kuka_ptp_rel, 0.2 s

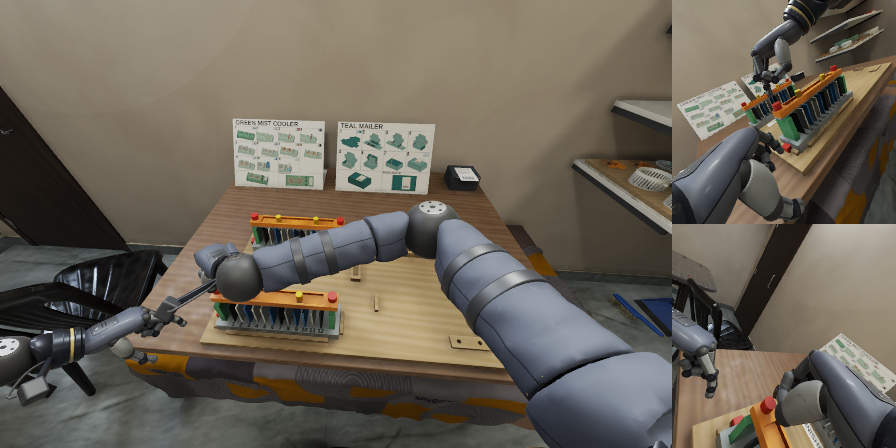R joints 81 3 -97 98 25 -62 85, 507 198 981, 24 25 -94, 82 47 33, 0, tips 32 56 85, 17 53 126, 6 45 83, -11 42 82, -27 41 80. L joints 3 78 -29 101 138 -38 -66, 436 315 882, 2 -43 -90, -69 65 -32, 47, tips 15 -4 124, 15 -88 126, 6 -43 74, -10 -40 66, -22 -39 59. Torso joints 718. Base. Head -10 41. Camera 133 -15 1437, 74 -13 -66, -18 -98 0

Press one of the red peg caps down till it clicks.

R: GRIP(0.2)
R: SET_thumb({thumb_x 1.1, thumb_y 0.8, thumb_z 0.9})
R: SET_ring({ring_x 0.2, ring_y -0.7, ring_z -2.5})
R: SET_little({little_x 0.2, little_y 0.6, little_z -2.9})
L: GRIP(46.7)
